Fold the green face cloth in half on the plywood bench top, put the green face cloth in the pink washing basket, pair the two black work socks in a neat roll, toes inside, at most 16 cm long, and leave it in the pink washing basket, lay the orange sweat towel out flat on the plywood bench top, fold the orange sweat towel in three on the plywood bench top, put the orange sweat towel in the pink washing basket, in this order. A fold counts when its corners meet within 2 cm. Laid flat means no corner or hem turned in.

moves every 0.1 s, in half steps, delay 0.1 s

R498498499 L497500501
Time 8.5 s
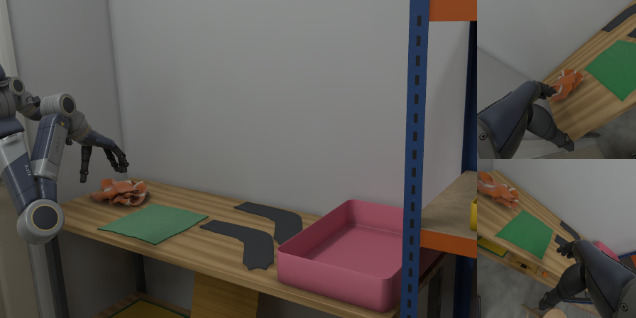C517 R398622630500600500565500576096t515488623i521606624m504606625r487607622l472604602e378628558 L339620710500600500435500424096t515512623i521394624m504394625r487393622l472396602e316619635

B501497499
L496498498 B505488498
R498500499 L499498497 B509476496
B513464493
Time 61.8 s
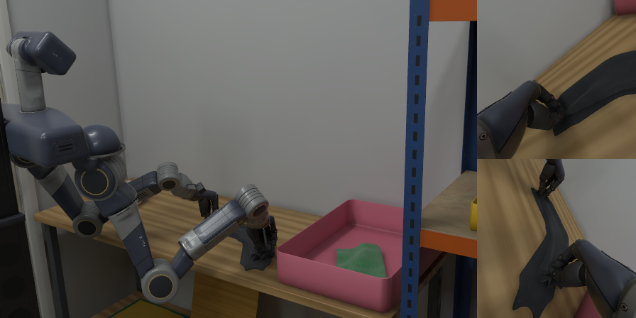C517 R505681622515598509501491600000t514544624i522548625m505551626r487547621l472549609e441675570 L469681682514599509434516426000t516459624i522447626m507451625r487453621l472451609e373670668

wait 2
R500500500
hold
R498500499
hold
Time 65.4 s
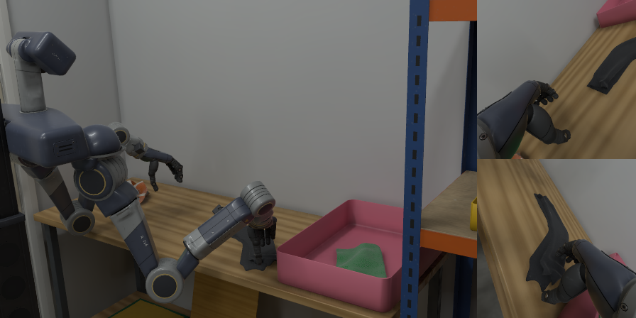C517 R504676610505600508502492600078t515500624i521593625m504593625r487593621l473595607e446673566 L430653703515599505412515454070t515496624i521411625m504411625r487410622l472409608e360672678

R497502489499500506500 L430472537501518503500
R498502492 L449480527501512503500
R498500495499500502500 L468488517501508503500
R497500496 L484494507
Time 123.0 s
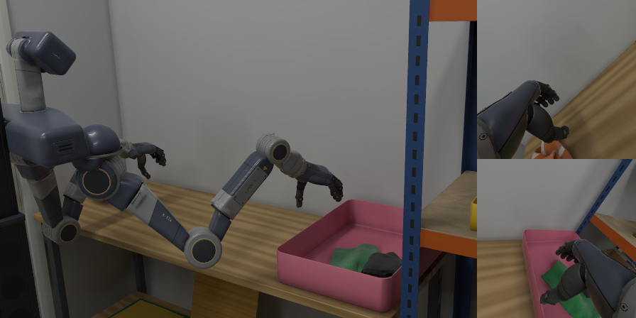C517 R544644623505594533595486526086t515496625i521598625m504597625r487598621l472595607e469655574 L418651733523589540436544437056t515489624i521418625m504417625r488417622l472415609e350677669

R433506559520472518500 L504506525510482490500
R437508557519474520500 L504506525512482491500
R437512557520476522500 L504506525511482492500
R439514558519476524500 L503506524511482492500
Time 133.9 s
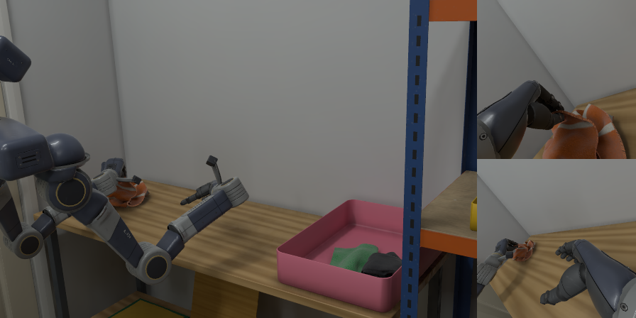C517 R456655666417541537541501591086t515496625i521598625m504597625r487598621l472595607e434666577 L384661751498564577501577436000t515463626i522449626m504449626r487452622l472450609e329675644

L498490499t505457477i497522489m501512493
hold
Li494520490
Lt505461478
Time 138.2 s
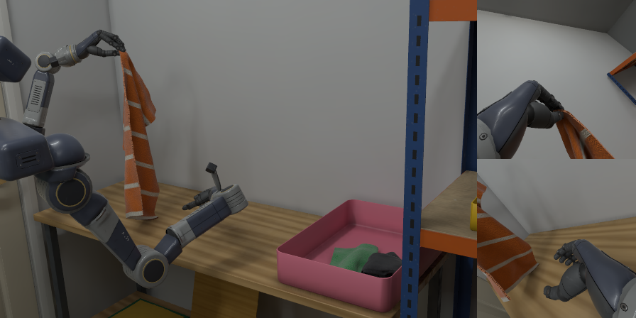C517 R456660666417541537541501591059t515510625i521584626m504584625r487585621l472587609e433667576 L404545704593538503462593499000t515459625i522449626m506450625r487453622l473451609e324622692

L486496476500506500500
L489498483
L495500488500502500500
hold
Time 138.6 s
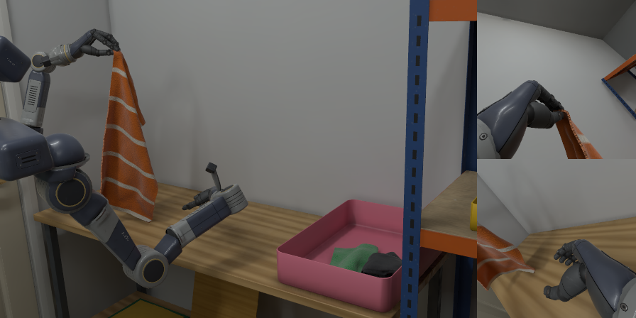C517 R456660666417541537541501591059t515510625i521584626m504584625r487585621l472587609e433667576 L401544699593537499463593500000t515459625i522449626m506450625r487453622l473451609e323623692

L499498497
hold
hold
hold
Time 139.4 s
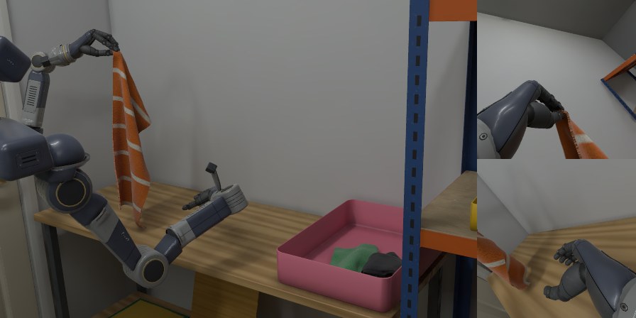C517 R456660666417541537541501591059t515510625i521584626m504584625r487585621l472587609e433667576 L401544699593538498462593500000t515459625i522449626m506450625r487453622l473451609e323623692

hold
hold
hold
hold
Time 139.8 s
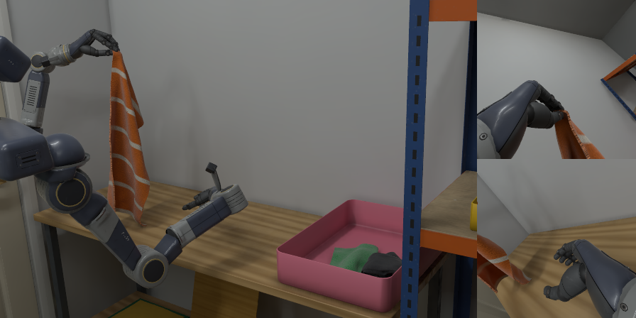C517 R456660666417541537541501591059t515510625i521584626m504584625r487585621l472587609e433667576 L401544698593538499462593500000t515459625i522449626m506450625r487453622l473451609e323623692

hold
hold
hold
hold
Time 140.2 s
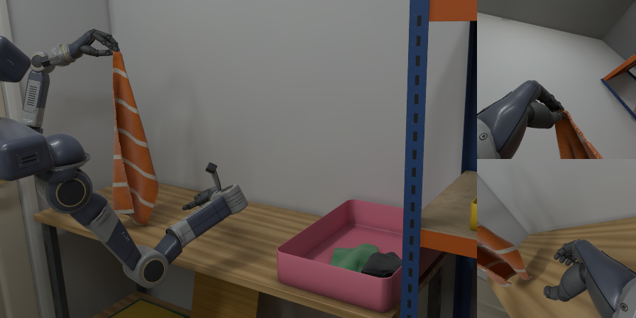C517 R456660666417541537541501591059t515510625i521584626m504584625r487585621l472587609e433667576 L401544698593538498462593500000t515459625i522449626m506450625r487453622l473451609e323623692

hold
hold
hold
hold
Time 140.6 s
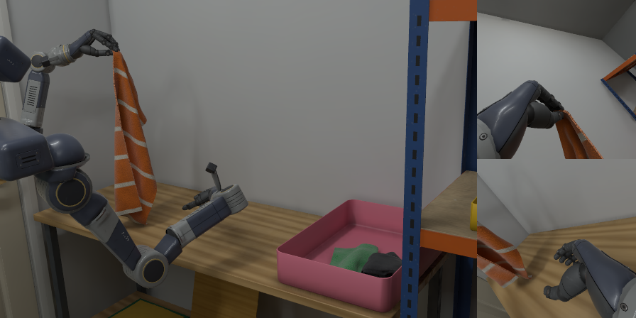C517 R456660666417541537541501591059t515510625i521584626m504584625r487585621l472587609e433667576 L401544698593538498462593500000t515459625i522449626m506450625r487453622l473451609e323623692

hold
hold
hold
hold
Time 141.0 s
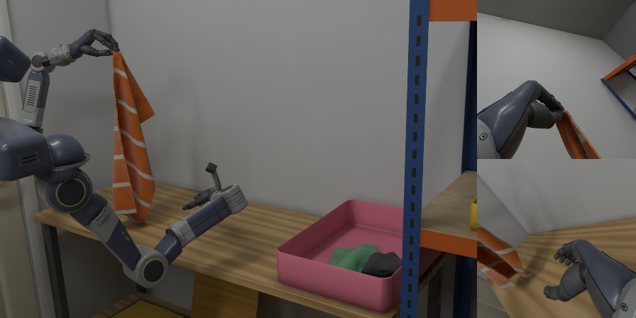C517 R456660666417541537541501591059t515510625i521584626m504584625r487585621l472587609e433667576 L401544698593538498462593500000t515459625i522449626m506450625r487453622l473451609e323623692

hold
hold
hold
hold
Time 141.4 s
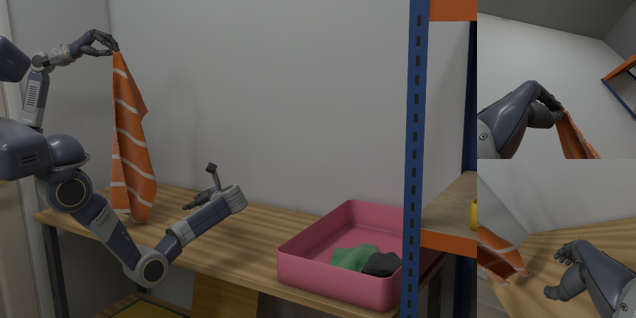C517 R456660666417541537541501591059t515510625i521584626m504584625r487585621l472587609e433667576 L401544698593538498462593500000t515459625i522449626m506450625r487453622l473451609e323623692

hold
hold
hold
hold
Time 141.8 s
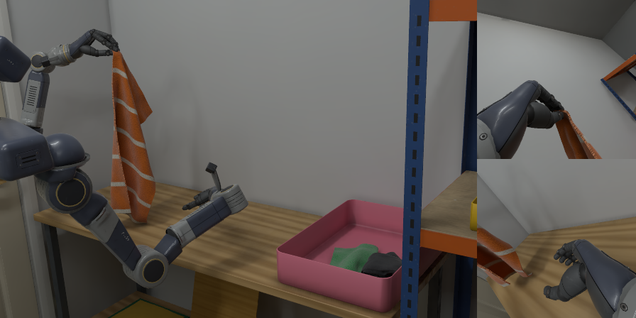C517 R456660666417541537541501591059t515510625i521584626m504584625r487585621l472587609e433667576 L401544698593538498462593500000t515459625i522449626m506450625r487453622l473451609e323623692

hold
hold
hold
hold
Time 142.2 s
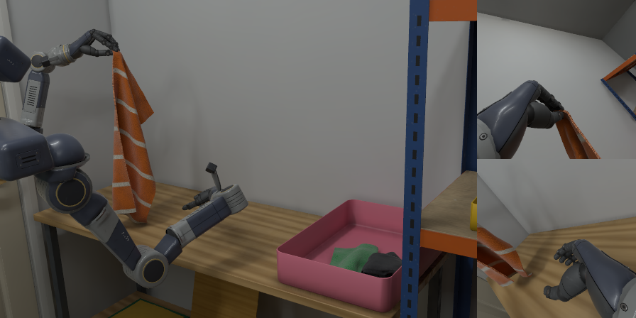C517 R456660666417541537541501591059t515510625i521584626m504584625r487585621l472587609e433667576 L401544698593538498462593500000t515459625i522449626m506450625r487453622l473451609e323623692

hold
hold
hold
hold
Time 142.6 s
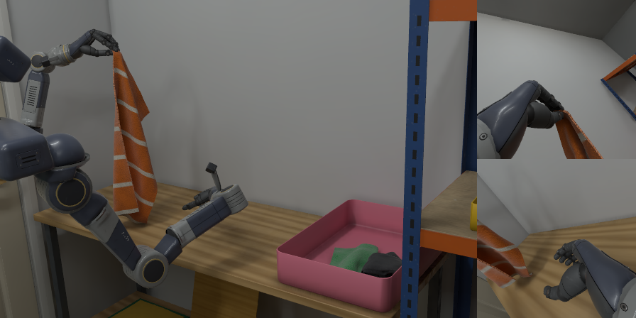C517 R456660666417541537541501591059t515510625i521584626m504584625r487585621l472587609e433667576 L401544698593538498462593500000t515459625i522449626m506450625r487453622l473451609e323623692

hold
hold
hold
hold
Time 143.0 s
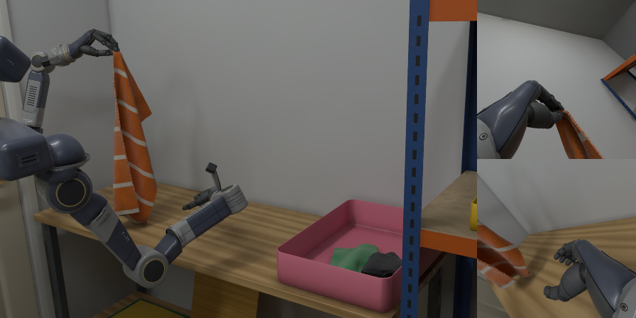C517 R456660666417541537541501591059t515510625i521584626m504584625r487585621l472587609e433667576 L401544698593538498462593500000t515459625i522449626m506450625r487453622l473451609e323623692

hold
hold
hold
hold
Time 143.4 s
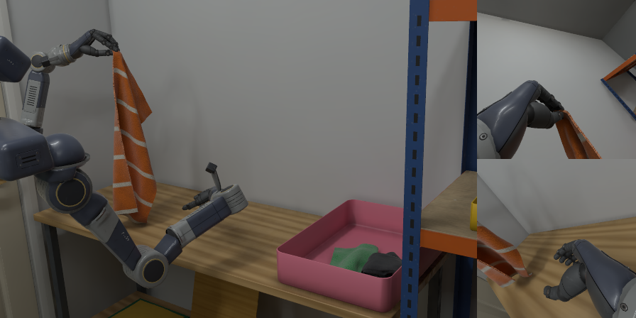C517 R456660666417541537541501591059t515510625i521584626m504584625r487585621l472587609e433667576 L401544698593538498462593500000t515459625i522449626m506450625r487453622l473451609e323623692

hold
hold
hold
hold
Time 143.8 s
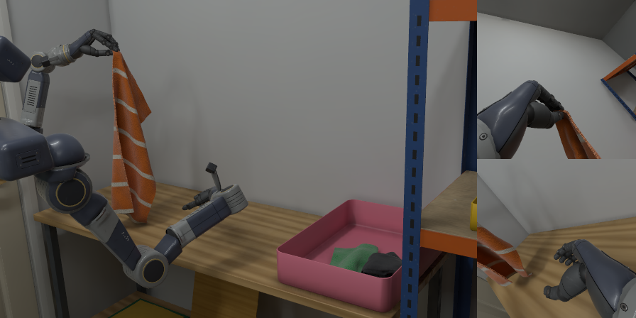C517 R456660666417541537541501591059t515510625i521584626m504584625r487585621l472587609e433667576 L401544698593538498462593500000t515459625i522449626m506450625r487453622l473451609e323623692

hold
hold
hold
hold
R482500504502498501500
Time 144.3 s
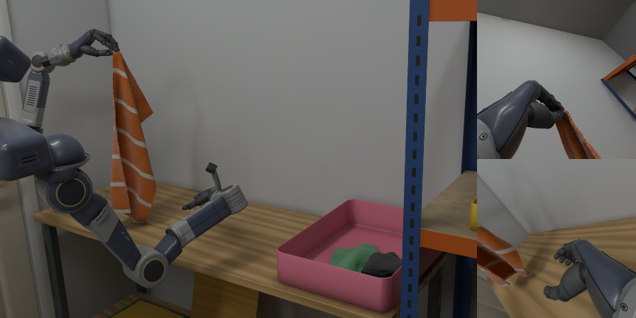C517 R456660666417541537541501591059t515510625i521584626m504584625r487585621l472587609e433667576 L401544698593538498462593500000t515459625i522449626m506450625r487453622l473451609e323623692

R460500510503496504500
R438500516503494504500
R425502520503492504500
R417502523502492505500
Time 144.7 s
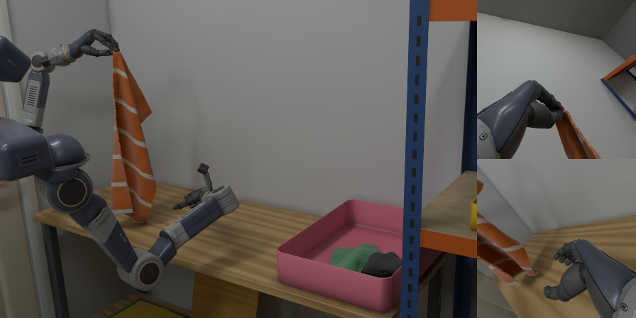C517 R446660669415539535538500593059t515510625i521584626m504584625r487585621l472587609e429669576 L401544698593538498462593500000t515459625i522449626m506450625r487453622l473451609e323623692

R414502523503492506500
R414502523503492506500
R414502523502492505500
R419502522502492505500
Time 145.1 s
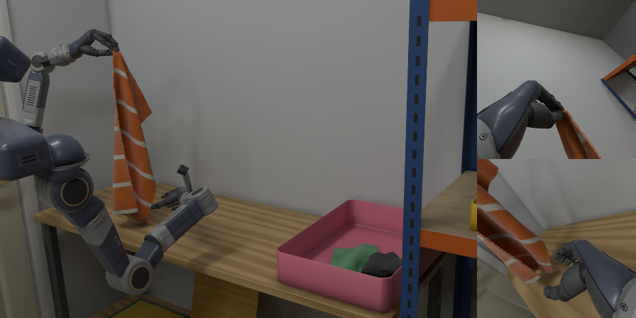C517 R427661674411534530532500595059t515510625i521584626m504584625r487585621l472587609e422673576 L401544698593538498462593500000t515459625i522449626m506450625r487453622l473451609e323623692

R430502519502494505500
R447500514503496504500
R464500508503496504500
R482500504
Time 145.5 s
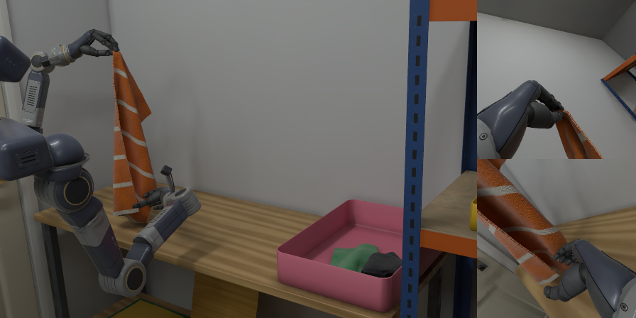C517 R413661679409531526528500596059t515510625i521584626m504584625r487585621l472587609e417674576 L400544699593538498462593500000t516459625i522449626m506450625r487453622l473451609e323623692

hold
hold
hold
hold
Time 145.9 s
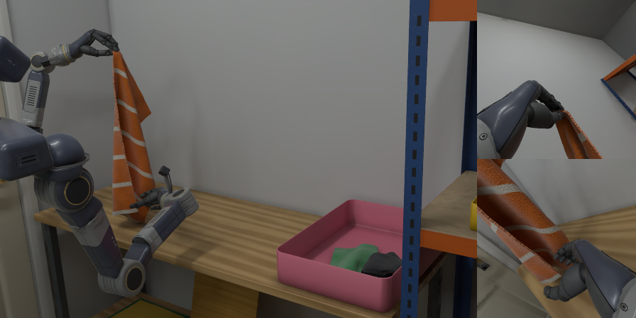C517 R412661679408530526527500596059t515510625i521584626m504584625r487585621l472587609e417674576 L401544699593538498462593500000t516459625i522449626m506450625r487453622l473451609e323623692

hold
R502498496
hold
hold
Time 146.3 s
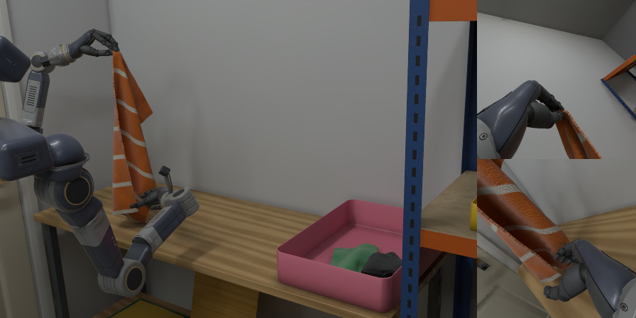C517 R412661679408530526527500596059t515510625i521584626m504584625r487585621l472587609e417674576 L401544699593538498462593500000t516459625i522449626m506450625r487453622l473451609e323623692

hold
R499498497
hold
hold
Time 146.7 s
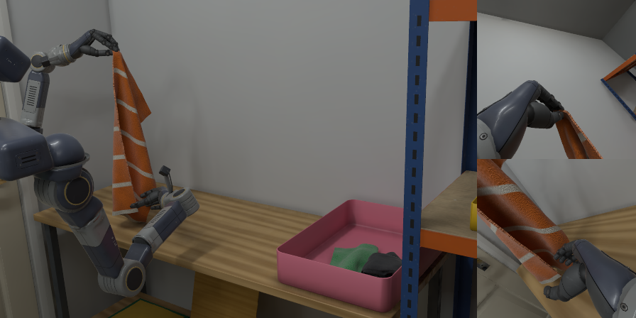C517 R412661679408530526527500596059t515510625i521584626m504584625r487585621l472587609e417674576 L401544699593538498462593500000t516459625i522449626m506450625r487453622l473451609e323623692

hold
hold
hold
hold
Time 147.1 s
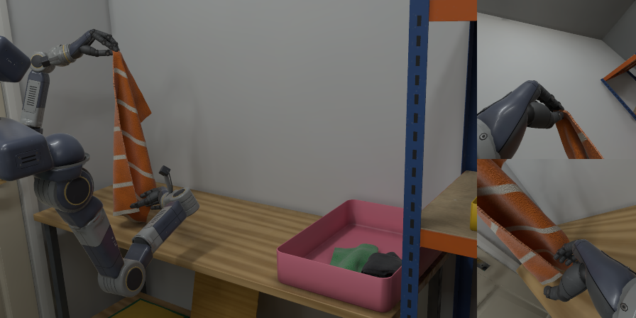C517 R412661679408530526527500596059t515510625i521584626m504584625r487585621l472587609e417674576 L401544699593538498462593500000t516459625i522449626m506450625r487453622l473451609e323623692

hold
hold
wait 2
R485506506500496500500t500504500i500496500m500495500r500495500l500496500
R470514513501490498500
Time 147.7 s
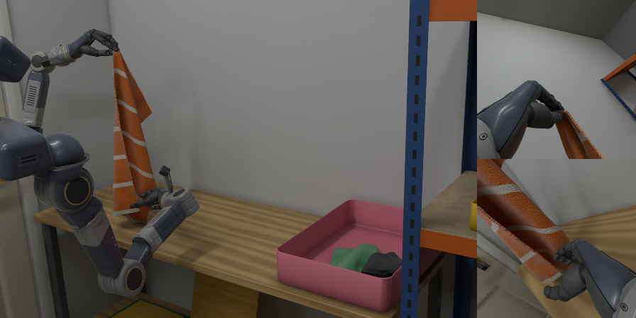C517 R412661679408530526527500596059t515510625i521584626m504584625r487585621l472587609e417674576 L401544699593538498462593500000t516459625i522449626m506450625r487453622l473451609e323623692

R461518517501488498500i500495500m500495500r500495500l500496500
R459520516498488499500t500504500i500495500m500495500r500495500l500496500
R465518513498488499500t500504500i500495500m500495500r500495500l500496500
R476512510500488500500t500504500i500494500m500495500r500495500l500496500
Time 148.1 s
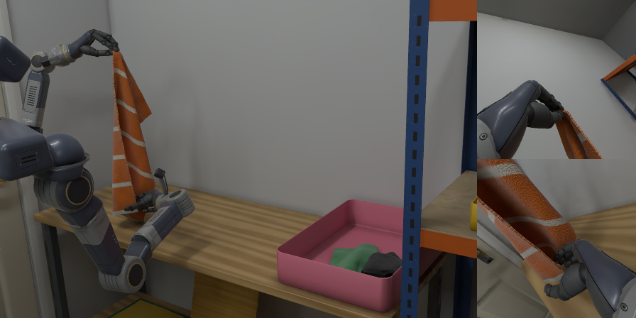C517 R405665682407531518519500598050t515514625i521579626m504579625r487579621l473581609e417673579 L401544699593538499462593500000t516459625i522449626m506450625r487453622l473451609e323623692

R488506505500492500500t500504500i500494500m500495500r500495500l500496500
R496500500500496500500t500505500i500494500m500495500r500495500l500496500
Rt500505500i500494500m500495500r500495500l500496500
Rt500505500i500494500m500495500r500495500l500496500
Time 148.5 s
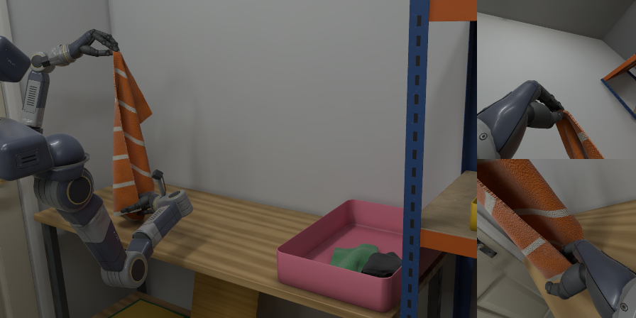C517 R401667684406531512513500599038t515519625i521571626m504572625r487573621l472576609e418672582 L401544699593538498462593500000t516459625i522449626m506450625r487453622l473451609e323623692

Rt500505500i500494500m500495500r500495500l500496500
Rt500505500i500494500m500495500r500495500l500495500
Rt500506500i500494500m500495500r500495500l500495500
Rt500506500i500494500m500495500r500495500l500495500
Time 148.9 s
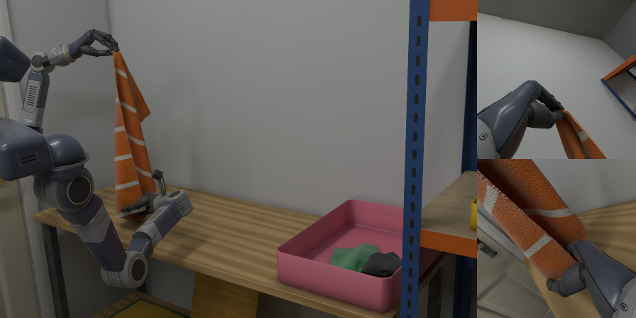C517 R401667684406531512512500599025t515525625i521564626m504566625r487566621l472571609e418672582 L400544699593538498462593500000t516459625i522449626m506450625r487453622l473451609e323623692

Rt500506500i500494500m500495500r500495500l500495500
Rt500506500i500493500m500495500r500495500l500494500
Rt500506500i500493500m500495500r500495500l500494500
Rt500506500i500493500m500495500r500495500l500494500
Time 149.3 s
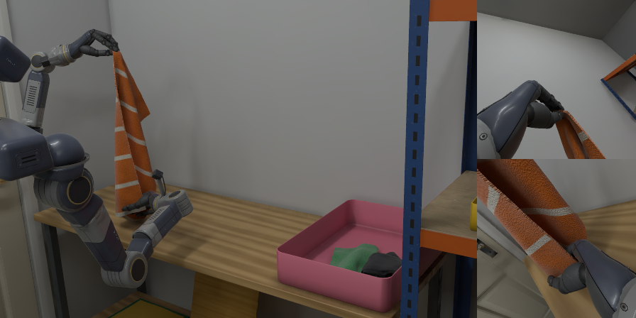C517 R401667684406531512513500599012t515531625i521557626m504560625r487560622l472565609e418672582 L400544699593538498462593500000t516459625i522449626m506450625r487453622l473451609e323623692

Rt500506500i500493499m500495500r500495500l500494500
Rt500506500i500494498m500495500r500495500l500494500
Rt500507499m500494499r500495500l500494500
Rt500508499m500494499r500495500l501494500
